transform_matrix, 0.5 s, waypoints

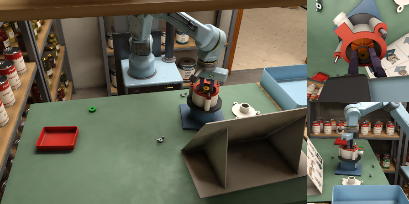R 592 161 146, 0 -1 -100, 54 84 0, 24. Base. Camera 1390 -173 721, -78 14 -61, 17 98 1
matrix: -0.843 0.538 0.003 0.592 0.538 0.843 -0.007 0.161 -0.006 -0.004 -1.000 0.146; gripper: 0.024
base: 0.000 0.000 0.000

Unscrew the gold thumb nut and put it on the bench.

matrix: -0.411 0.912 0.001 0.585 0.912 0.411 -0.008 0.166 -0.008 -0.003 -1.000 0.145; gripper: 0.032
